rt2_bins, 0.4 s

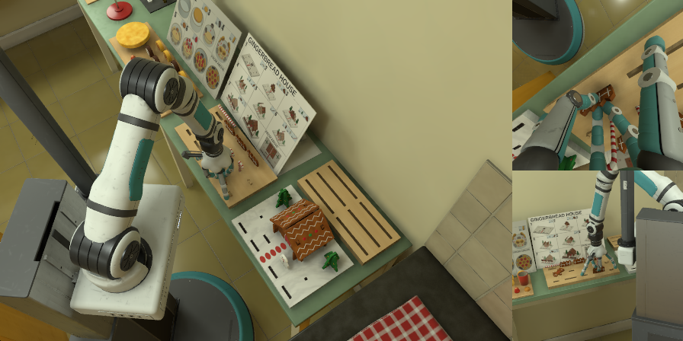R 196 439 46, 1 -1 -100, 79 61 0, 6, tips 0 -11 146, 100 -33 140, 7 9 147, -6 9 147, -88 -29 145. Base. Camera 463 -302 1370, -9 50 -86, 99 9 -6

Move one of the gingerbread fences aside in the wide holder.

0 128 128 128 128 128 128 240 128 125 128 129 128 127 129 131 128 126 131 128 126 127 127 128 128 128
